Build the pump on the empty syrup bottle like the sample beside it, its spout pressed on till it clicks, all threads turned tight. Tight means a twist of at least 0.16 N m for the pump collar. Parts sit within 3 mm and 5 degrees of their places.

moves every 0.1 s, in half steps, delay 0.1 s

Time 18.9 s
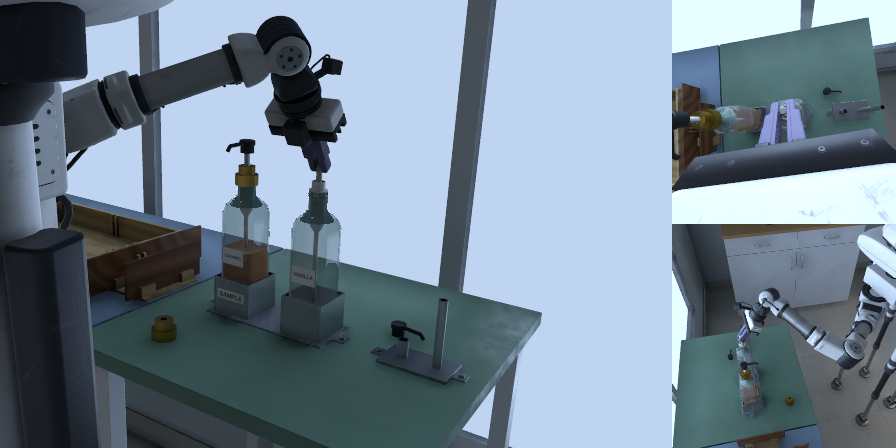C516 R498551509525581553590500457017e404536452

hold
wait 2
R500490500
R500474500
R499462499497496500540
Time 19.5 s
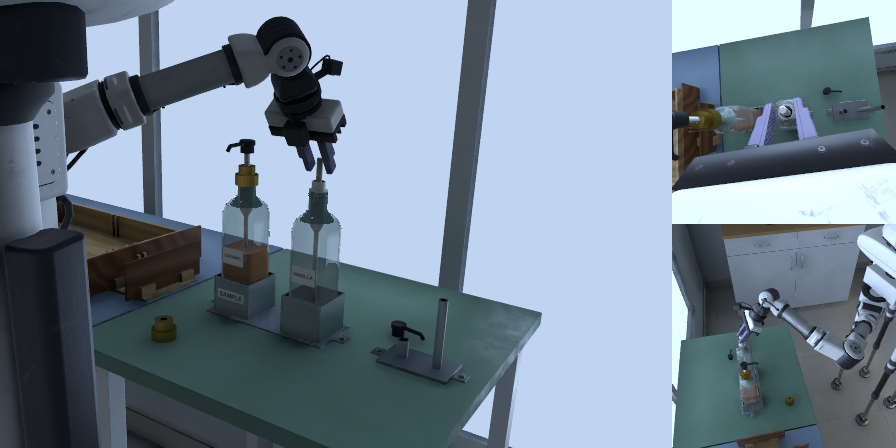C516 R498550509525581553590500457027e404535452

R494462497493488504540
R483478496488478505540
R469500493484472506537
R450526489480466505500e497502500
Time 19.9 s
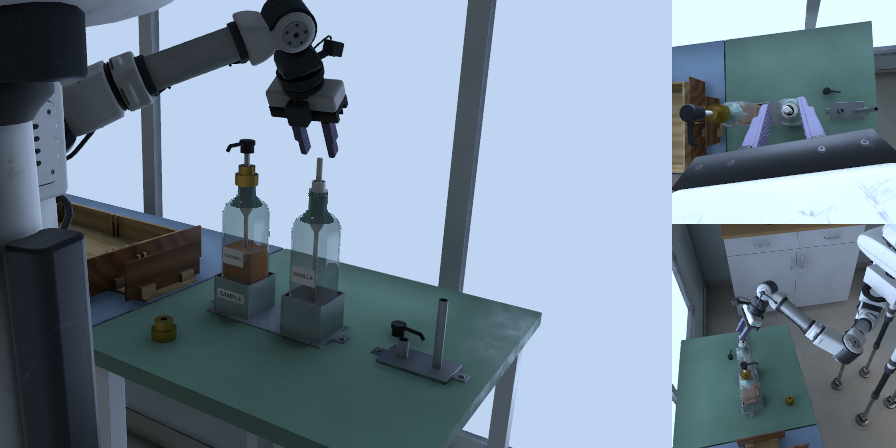C516 R495545508516586549595500469059e407530451

R433546486480466505500e478512496
R420562484481466503500e450504484
R413572482481470503500e436506477
R409576480483472502500e433520477
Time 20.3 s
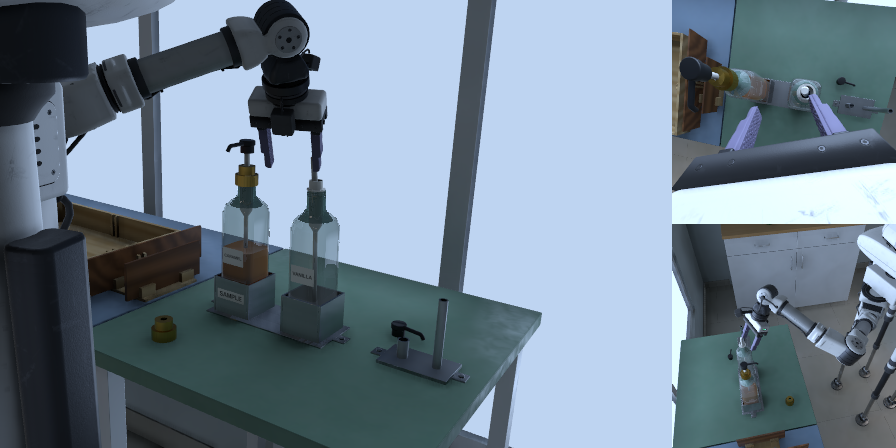C516 R483554506504591541599500489067e399531449

R412580480484476501500
R410582482486476499500
R412582480485476498500
R415584480483476499500
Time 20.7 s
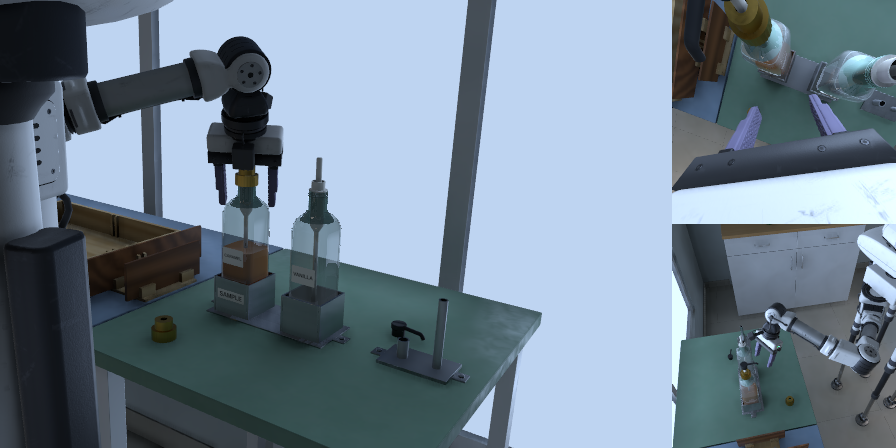C516 R462572501498595530600499509067e386539444

R417586481483474499500
R419586482482472498500
R422586482482468495500
R431586484480466493500
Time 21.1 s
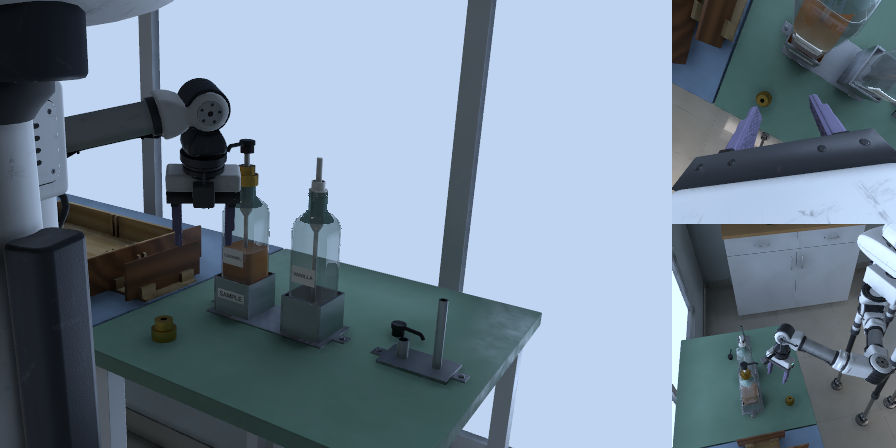C516 R446589497495598518596500528067e375549437

R444582483480466493500
R458570487480468493500
R472558490483470494500
R486544494488476492500
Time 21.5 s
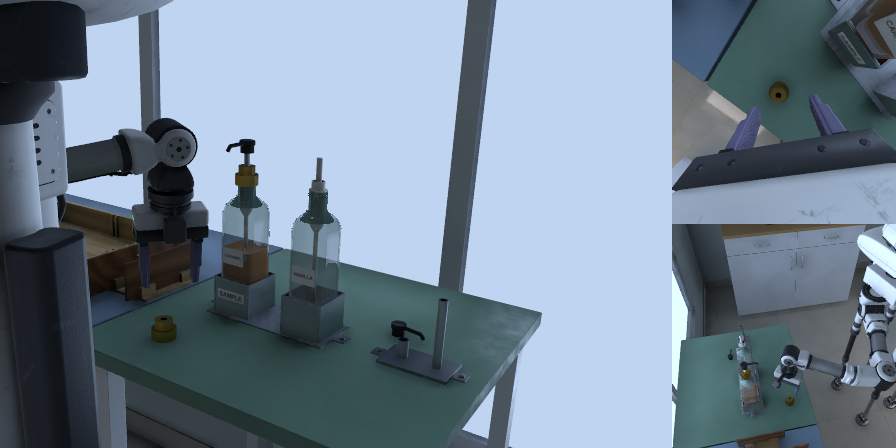C516 R438602495497600506588500547067e371557433

R494530497492482494500
R499516499494488497500
hold
R500502500
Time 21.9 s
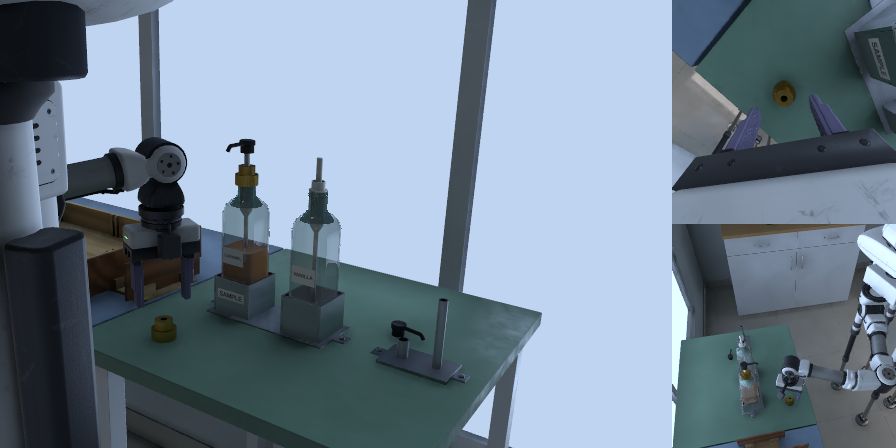C516 R437608494500600500582500557067e371560433

hold
hold
R500512500500500500492
R500526500
R499542499e497528494
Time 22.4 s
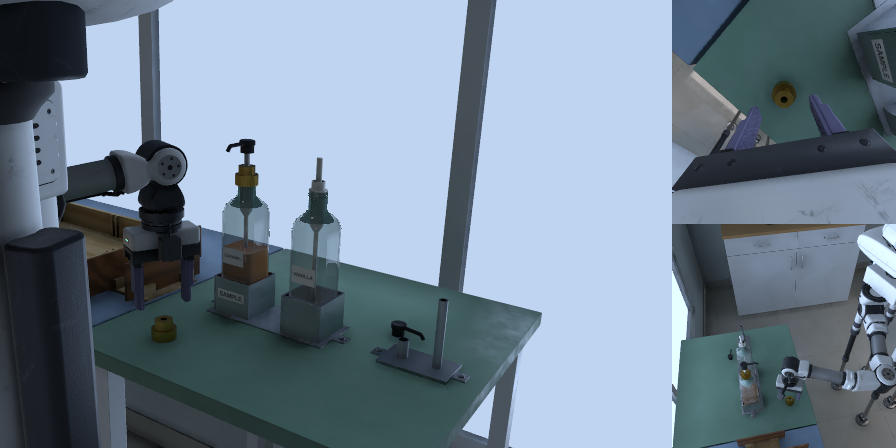C516 R437611494500600499582500557059e371561433

R499546499e500534494
R501546499e500530494
R501540501
R500534500
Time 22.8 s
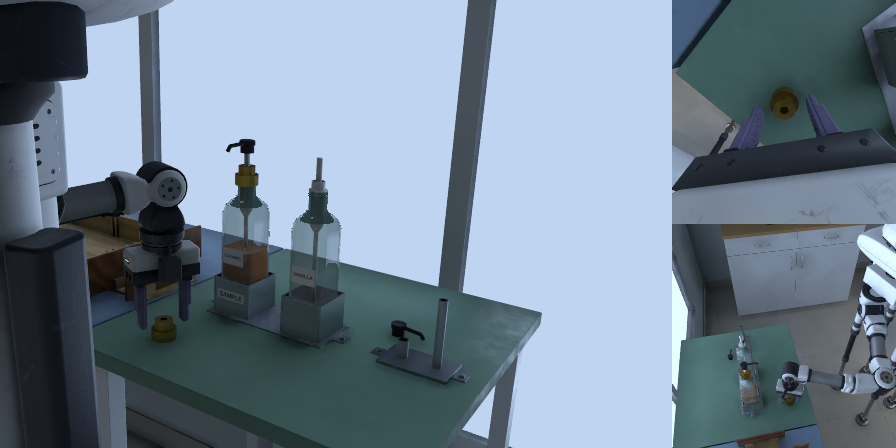C516 R437620494500600499582500557059e371567432

R499524501
R499514499
hold
hold
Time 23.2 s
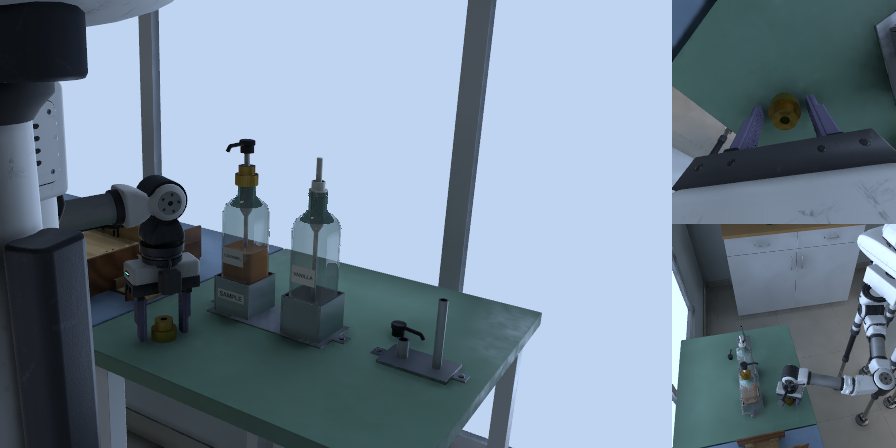C516 R437622494500600500582500557059e371568432

R501500501500500500468
hold
hold
hold
hold
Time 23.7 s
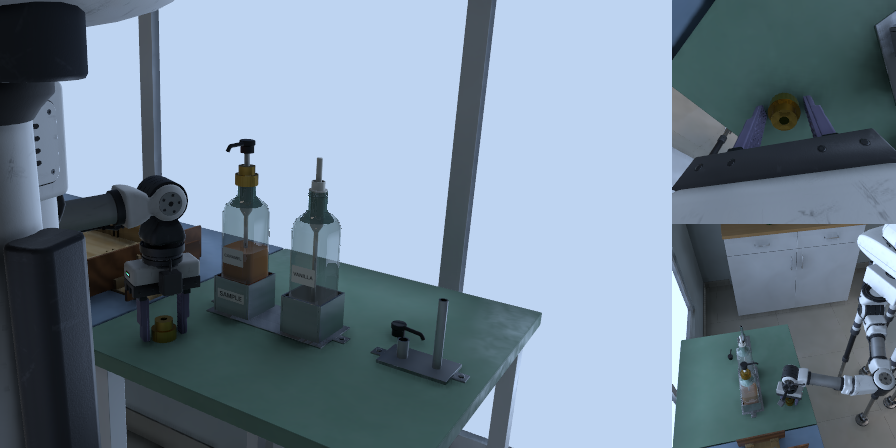C516 R437623494500600499582500557041e371568432

hold
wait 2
R500486497
R502470496500496500500
R507456493500486500500
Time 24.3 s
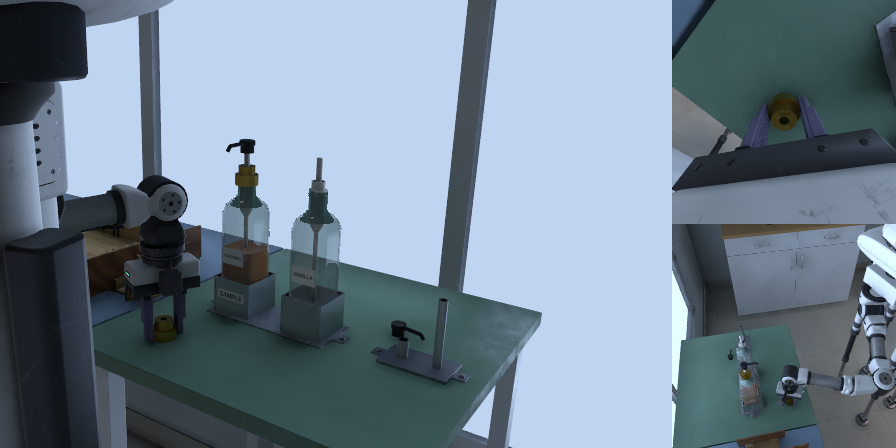C516 R437620493500600500582500557040e371567432

R515448489500476500500
R529432490500468500500
R541418492500464500500e515438522
R555408498500464500500e527420532
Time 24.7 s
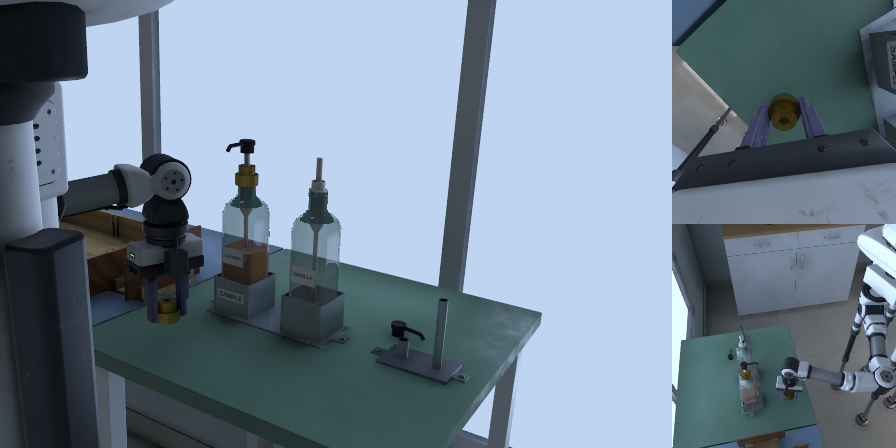C516 R441609492500600500571500570040e372560435

R561406501500468500500e534410531
R565408506500472500500e547412533
R565406509500474500500e550422531
R567412512500476500500e557434530
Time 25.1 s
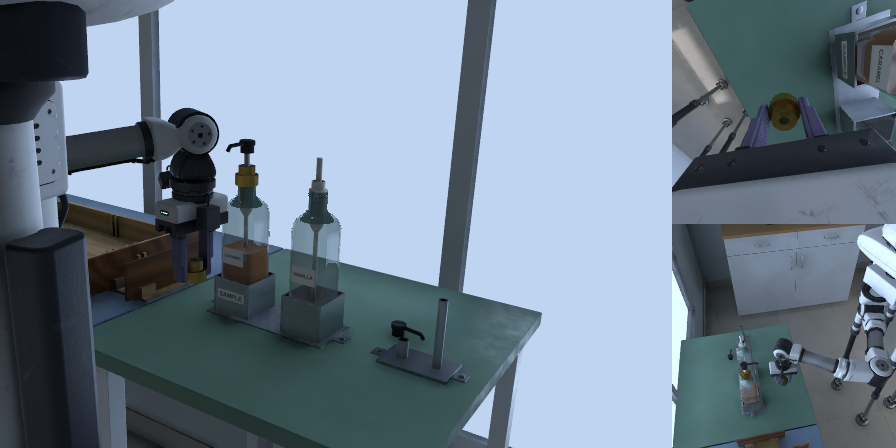C516 R454589493499600500552500585040e381543441

R569410513499478499500e561418523
R570412515500478500500e567418520
R570410515501480499500
R571412516501480499500
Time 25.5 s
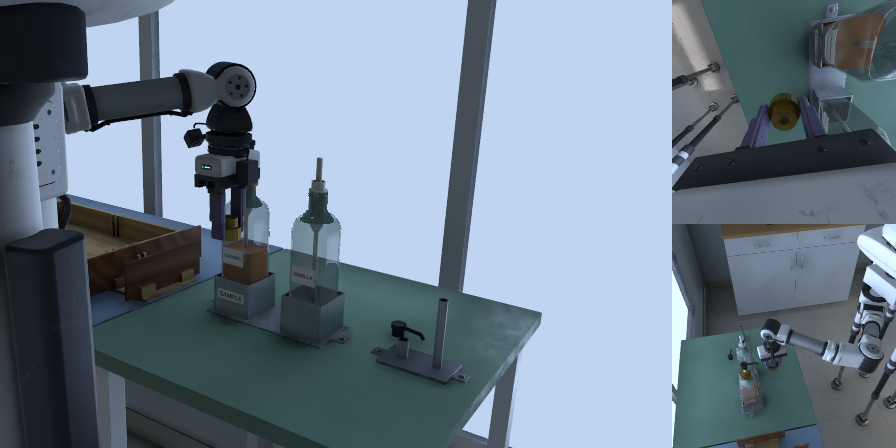C516 R468571495499600500538500592040e394528446

R570414517500480500500
R571414519500476500500
R571416522500474500500
R573420523500470500500
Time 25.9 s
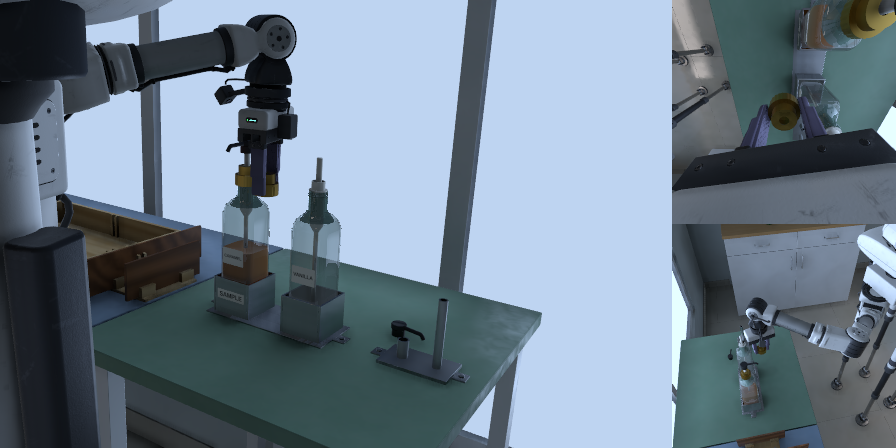C516 R480555499500600499525501597040e411519449

R571426525500468500500
R562442527501464501500
R552462528501464501500
R534486526500466500500
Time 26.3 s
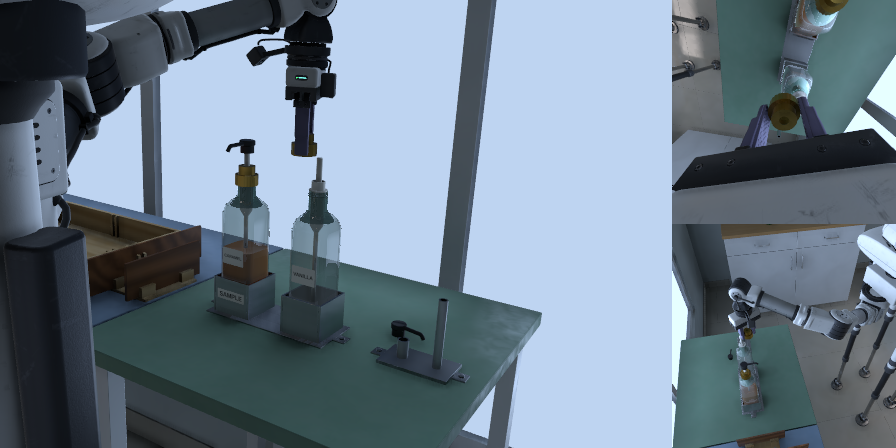C516 R493542504499600499502501600040e431513449

R520502522500470500500
R508512517500476500500
R502514511501484501500
R500510506501492499500
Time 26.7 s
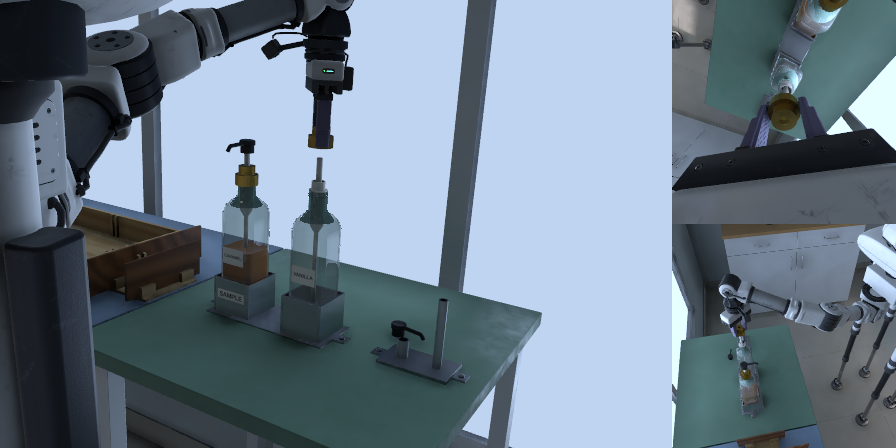C516 R497542508499600499483501599040e437514449

hold
hold
hold
R499512499
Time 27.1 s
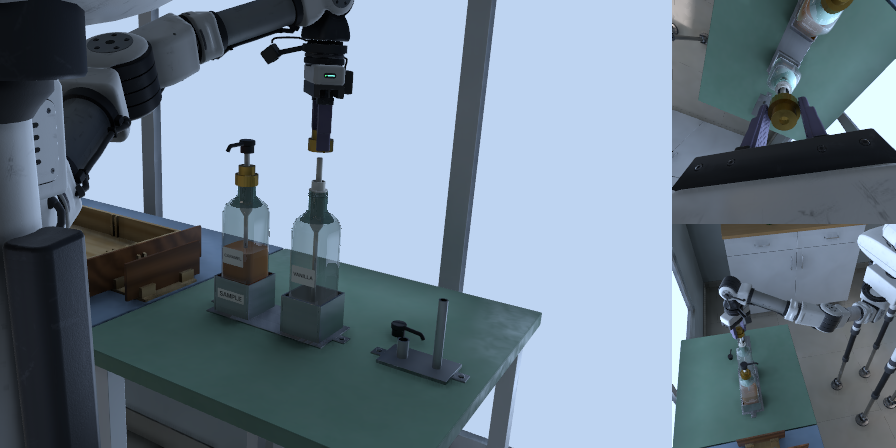C516 R497543508499600499481501598040e436514449

R500526497
R499542499
R499548499
R500546500
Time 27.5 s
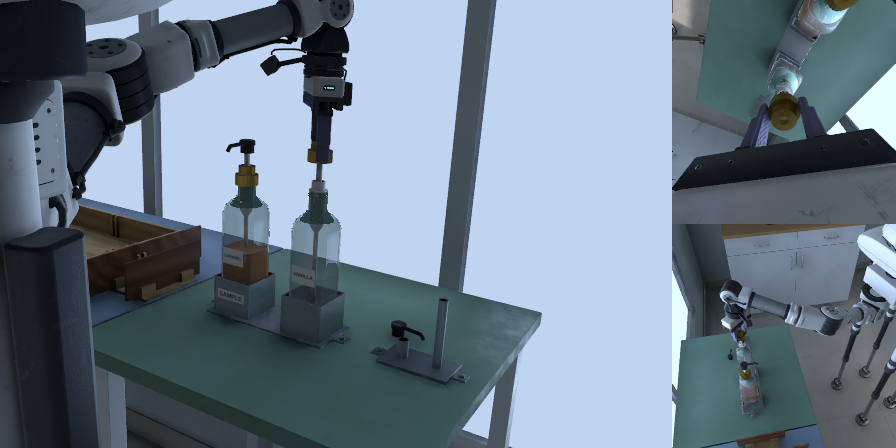C516 R497550508499600499481501598040e432517451

R500540500
R501534499
R500532500
R500526500
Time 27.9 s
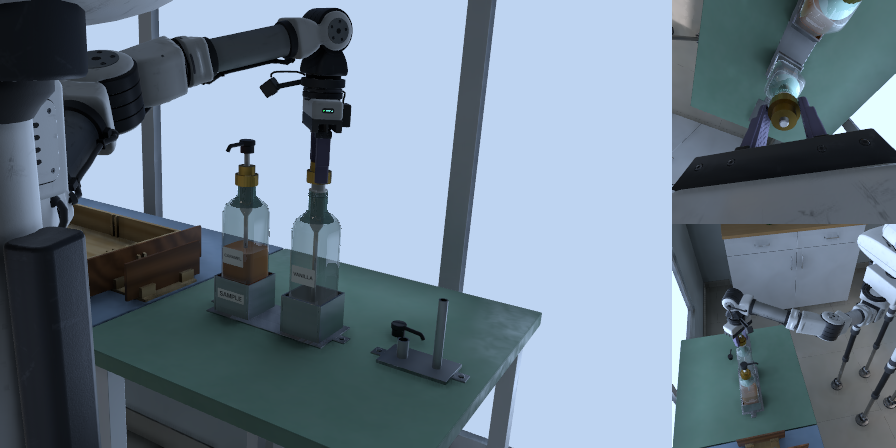C516 R497558508499600499481501598040e430520452

R500522500
hold
hold
hold
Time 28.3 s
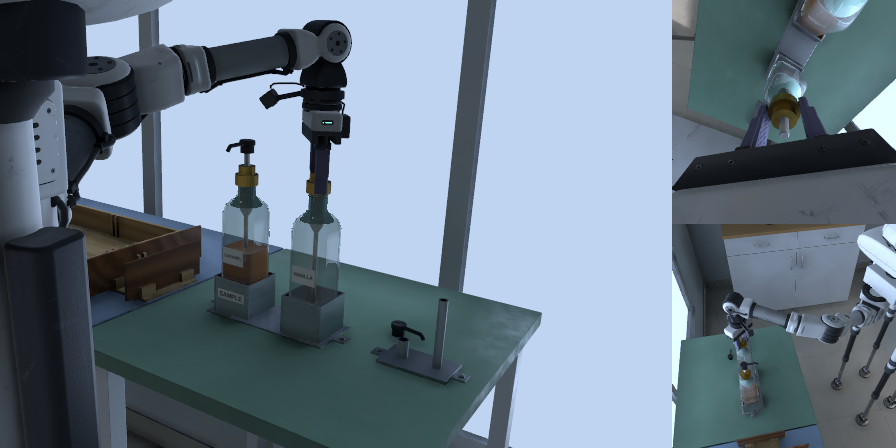C516 R497560508500600499481501598040e429521452

R500506500
R500510503500508500500
R500510503500544500500
R500504500500586500500
R500502500500612500500
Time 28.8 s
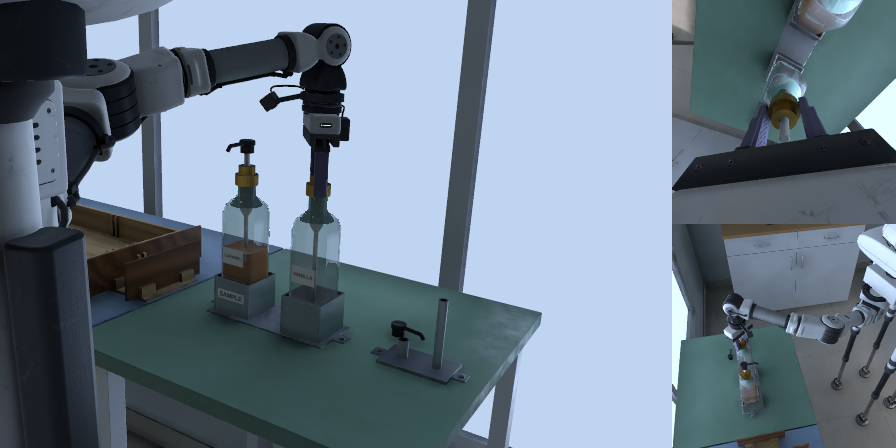C516 R497562508499600499509501600040e429522453

R500502500500618500500
R500502500500618500500
R500502500500616500500
R500502500500616500500e498518504
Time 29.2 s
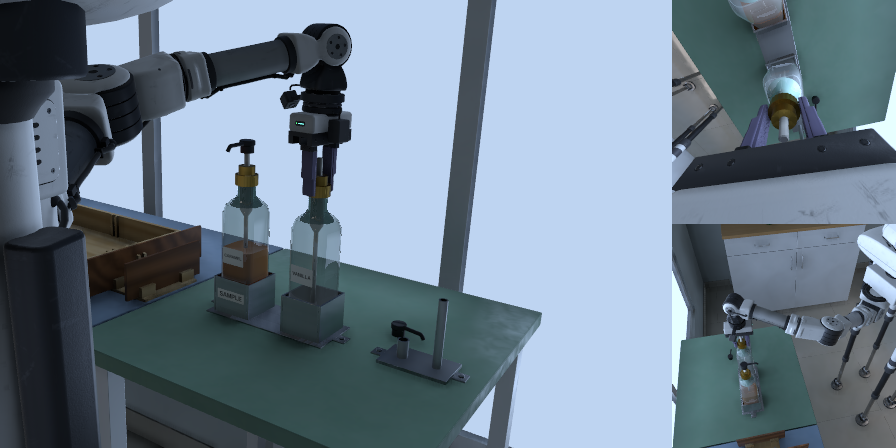C516 R497562508499600500572501570040e429524453

R500504500500618500500
R500504500499618501500
R500504500499618501500
R499504499499616501500
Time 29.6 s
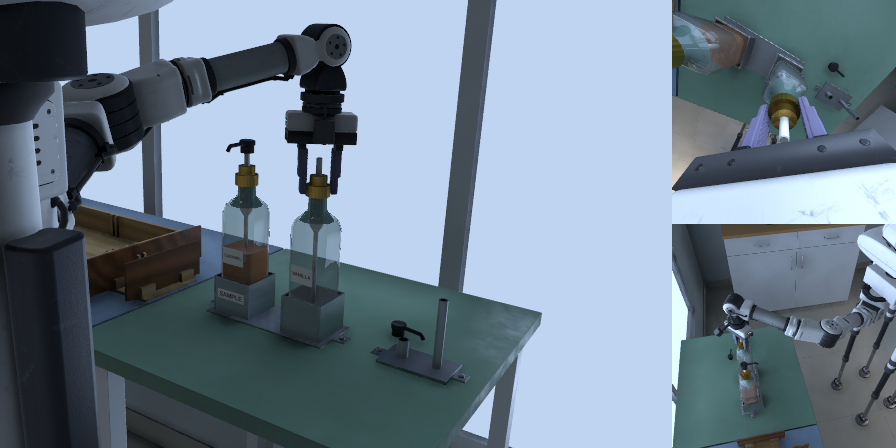C516 R497562508499600500600501497040e429526454

R497504500499616501500
R497504500499618501500
R499504501499618501500
R500504500500618500500e499494499
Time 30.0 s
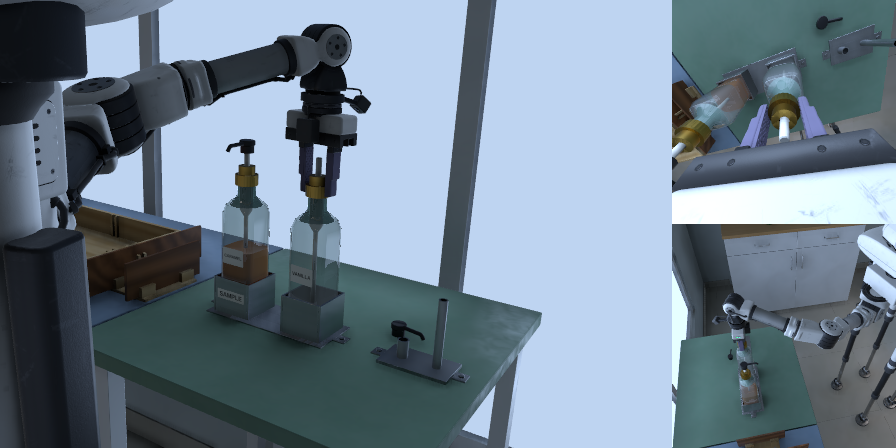C516 R497562508499600500559500419040e429528454

R499504501500616500500
R497504500500616500500
R499504501499616501500
R499504501499618501500
